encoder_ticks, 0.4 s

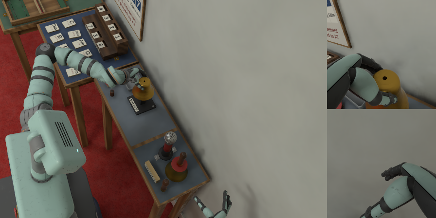R joints 42 87 -8 110 -84 39 -122, 543 -249 369, 20 93 -31, 98 -20 6, 81, tips 13 -10 103, 18 89 104, 3 90 105. L joints 40 89 -27 125 67 -84 152, 544 358 175, 55 -34 -77, -52 -85 0, 50, tips 12 -9 105, 17 -70 105, 3 -72 105. Torso joints 201. Base. Camera 167 -432 1416, 28 44 -85, 92 -36 12
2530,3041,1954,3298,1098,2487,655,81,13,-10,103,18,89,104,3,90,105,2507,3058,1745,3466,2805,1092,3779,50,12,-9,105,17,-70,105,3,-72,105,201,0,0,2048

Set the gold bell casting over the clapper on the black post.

2527,3042,1956,3299,1099,2486,654,81,13,-10,103,18,89,104,3,90,105,2461,3019,1722,3460,2718,1112,3800,35,15,-44,96,17,-49,102,3,-58,102,201,0,0,2048
